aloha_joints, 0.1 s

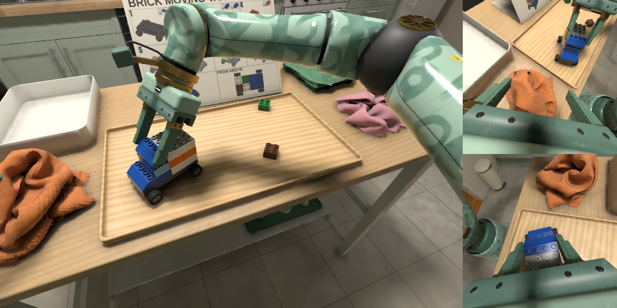R joints 115 23 -94 81 -75 84 -85, 553 7 101, -24 55 -80, 92 39 0, 63. L joints 109 65 -76 106 -93 83 -49, 562 232 149, 25 -56 -79, -91 -40 -1, 110. Torso joints 167. Base. Head -21 45. Camera 225 -29 380, 66 -25 -71, -35 -94 0
[1.910, 1.138, -1.328, 1.854, -1.621, 1.444, -0.855, 1.00, 2.013, 0.396, -1.641, 1.406, -1.314, 1.463, -1.483, 0.57, 0.167, 0.000, 0.000, 0.000, -0.362, 0.788]

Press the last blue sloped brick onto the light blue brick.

[1.909, 1.138, -1.328, 1.853, -1.621, 1.444, -0.855, 1.00, 2.010, 0.394, -1.642, 1.402, -1.315, 1.462, -1.486, 0.44, 0.167, 0.000, 0.000, 0.000, -0.363, 0.790]
